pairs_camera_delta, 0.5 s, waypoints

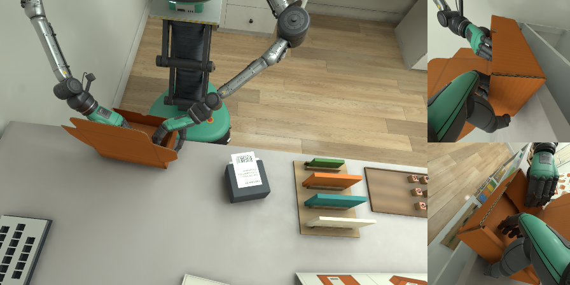R -345 -26 908, -13 64 76, 99 16 4, 77, tips 15 3 125, 21 96 126, 4 92 125, -13 91 122, -28 92 108. L -156 19 870, -28 91 29, 95 23 21, 43, tips 15 -18 125, 21 -77 125, 4 -75 125, -12 -76 121, -28 -79 110. Base. Camera 1689, 6 -45 -89

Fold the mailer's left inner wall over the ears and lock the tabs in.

R: position x=-2 y=+4 z=+9 rotation rx=+0.3 ry=-1.6 rz=+0.9 grip=-29 thumb thumb_x=+0 thumb_y=+10 thumb_z=+0 index index_x=+0 index_y=-9 index_z=+1 middle middle_x=+0 middle_y=-5 middle_z=+0 ring ring_x=+0 ring_y=-4 ring_z=+0 little little_x=+0 little_y=-3 little_z=+1 | L: position x=-1 y=+6 z=+8 rotation rx=-3.1 ry=+8.8 rz=+0.3 grip=-9 thumb thumb_x=+0 thumb_y=-9 thumb_z=+0 index index_x=+0 index_y=+0 index_z=+0 middle middle_x=+0 middle_y=+2 middle_z=+0 ring ring_x=+0 ring_y=+10 ring_z=+0 little little_x=+0 little_y=+6 little_z=+0 | base forward=+0 left=+0 turn_left=+0.0
